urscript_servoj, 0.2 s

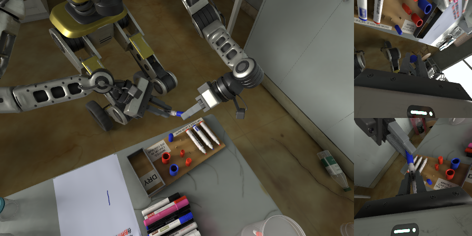R joints 24 55 -61 129 10 -41 -119, 405 -89 171, 66 52 -54, 47 -85 -25, 14. L joints 53 0 -39 55 76 -98 -140, 466 -59 188, -38 -59 -71, 15 -80 58, 16. Torso joints 135. Base. Camera 650 -323 670, -35 41 -85, 71 70 4
servoj([0.4276, 0.9513, -1.0718, 2.2595, 0.1802, -0.7176, -2.0741]) # right
rq_move(222) # right
servoj([0.9294, -0.0076, -0.6848, 0.9667, 1.3234, -1.7038, -2.4372]) # left
rq_move(218) # left
set_torso([0.135])
set_base([0.000, 0.000, 0.0000])

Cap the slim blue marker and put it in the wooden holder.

servoj([0.4932, 0.9186, -1.0866, 2.2305, 0.2482, -0.7454, -2.1010]) # right
rq_move(255) # right
servoj([0.9298, -0.0074, -0.6843, 0.9658, 1.3250, -1.7048, -2.4372]) # left
rq_move(254) # left
set_base([0.000, 0.000, -0.0002])
